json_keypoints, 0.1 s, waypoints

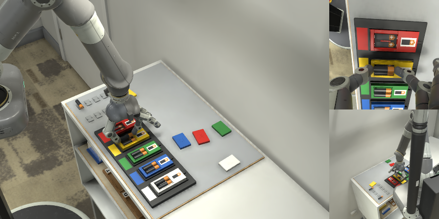R 466 -46 64, 3 1 -100, 96 29 3, 47, tips 0 -36 176, 30 113 166, 0 34 178, -30 113 166. Base. Camera 299 -1163 1248, 19 70 -69, 96 -29 -2
{"arm": {"points": [462.4, -47.3, 184.3, 433.7, -56.0, 63.4, 497.5, -36.8, 65.2], "thumb": [0.0, -36.3, 175.7], "index": [30.3, 113.5, 166.2], "middle": [0.0, 33.6, 178.2], "ring": [-30.3, 112.7, 165.7]}, "base": [0.0, 0.0, 0.000]}

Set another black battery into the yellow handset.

{"arm": {"points": [464.1, -46.6, 179.2, 442.2, -53.5, 58.6, 491.8, -38.4, 59.9], "thumb": [0.0, -34.7, 175.8], "index": [30.3, 113.4, 166.2], "middle": [0.0, 30.6, 177.2], "ring": [-30.3, 112.8, 165.6]}, "base": [0.8, 0.0, 0.000]}
